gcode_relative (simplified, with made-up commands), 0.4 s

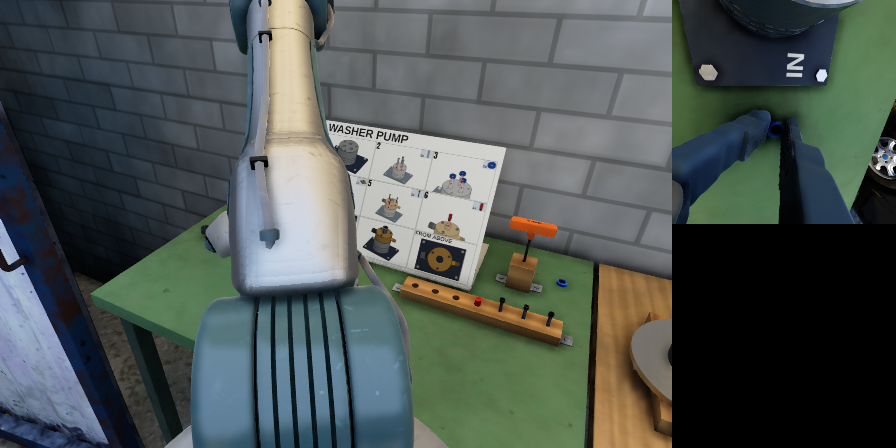R 451 322 13, -28 9 -96, -91 28 30, 17. Base. Camera -131 -104 601, 77 37 -52, 43 -90 -2

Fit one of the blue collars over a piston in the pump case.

G91 G1 X0.4 Y-3.1 Z37.5 A-0.1 B0.1 C4.7 S13.1
